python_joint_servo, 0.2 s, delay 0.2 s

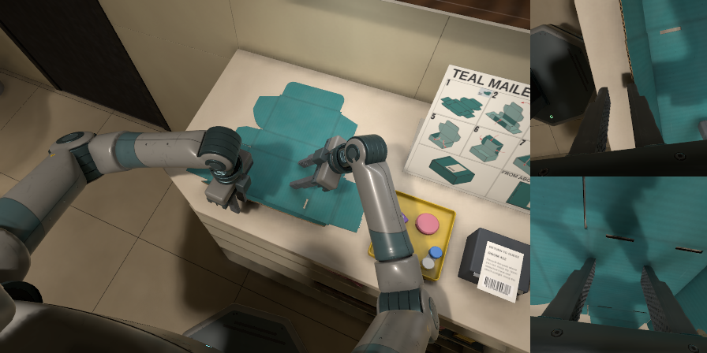R joints 26 20 -27 94 59 -87 128, 591 -85 19, 7 58 -81, -99 11 -1, 59. L joints 53 21 -74 116 61 -106 165, 451 41 72, -3 1 -100, 98 -20 -3, 23. Torso joints 832. Base. Camera 145 -192 934, 41 19 -89, 27 -96 -9
right.servo_j([0.462, 0.353, -0.463, 1.649, 1.029, -1.521, 2.239])
right.gripper.move(0.059)
left.servo_j([0.931, 0.367, -1.285, 2.019, 1.065, -1.845, 2.872])
left.gripper.move(0.023)
torso.move(0.832)
base.move(0.000, 0.000, 0.000)

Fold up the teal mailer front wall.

right.servo_j([0.458, 0.349, -0.474, 1.640, 1.023, -1.521, 2.232])
right.gripper.move(0.060)
left.servo_j([0.954, 0.336, -1.280, 1.802, 1.029, -1.752, 2.701])
left.gripper.move(0.026)
torso.move(0.830)
base.move(0.000, 0.000, -0.001)
